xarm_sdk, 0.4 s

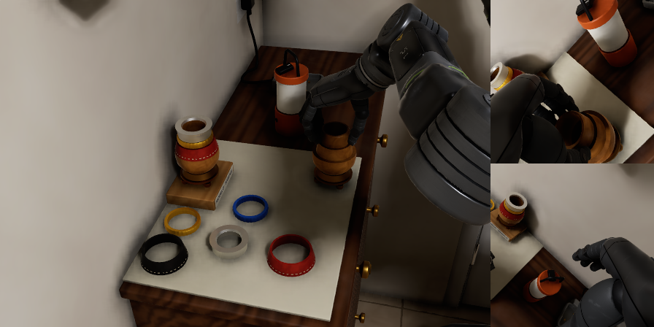R 405 -165 306, 0 0 -100, 100 0 0, 96, tips 15 -12 123, 21 106 124, 4 106 125, -13 107 122, -28 104 102. L 412 -32 99, 1 0 -100, -91 42 -1, 40, tips 14 -18 124, 21 -73 125, 3 -73 124, -12 -67 122, -28 -69 109. Camera 466 739 622, 10 -79 -60, -99 -9 -5
right.set_servo_cartesian([405.0, -165.4, 306.1, -179.9, -0.1, 90.0])
right.set_gripper_position(850)
right.move_thumb(14.9, -12.0, 123.1)
right.move_index(21.1, 105.6, 124.2)
right.move_middle(3.9, 106.3, 125.3)
right.move_ring(-12.6, 106.7, 121.6)
right.move_little(-28.2, 104.3, 102.2)
left.set_servo_cartesian([411.7, -32.0, 99.3, -179.5, 0.2, -114.9])
left.set_gripper_position(351)
left.move_thumb(14.4, -18.2, 124.1)
left.move_index(20.8, -72.8, 125.1)
left.move_middle(3.4, -72.8, 124.3)
left.move_ring(-12.3, -66.5, 121.6)
left.move_little(-27.7, -68.9, 109.2)

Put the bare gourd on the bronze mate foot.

right.set_servo_cartesian([404.9, -165.3, 306.0, -179.9, 0.0, 90.0])
left.set_servo_cartesian([411.1, -31.7, 98.2, -180.0, 0.1, -114.9])
left.set_gripper_position(339)
left.move_thumb(14.4, -17.6, 123.7)
left.move_index(20.9, -73.0, 125.1)
left.move_middle(3.4, -72.9, 124.4)
left.move_little(-27.7, -68.7, 109.2)
